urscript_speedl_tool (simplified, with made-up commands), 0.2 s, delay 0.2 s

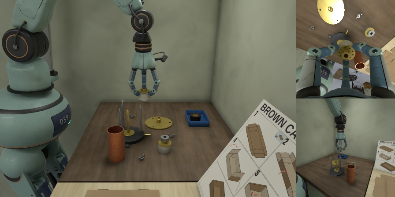R -16 281 835, 1 100 0, 0 0 -100, 40, tips 0 -28 146, 25 14 146, -23 14 146. Camera 1274, 0 35 94, 100 0 0

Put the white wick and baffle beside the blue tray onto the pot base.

speedl(in_tool([-0.094, 0.002, 0.068, 0.00, 0.00, 0.00]), a=5)
rq_move(210)
set_thumb([0.000, 0.000, 0.000])
set_index([0.000, 0.000, 0.000])
set_middle([0.000, 0.000, 0.000])
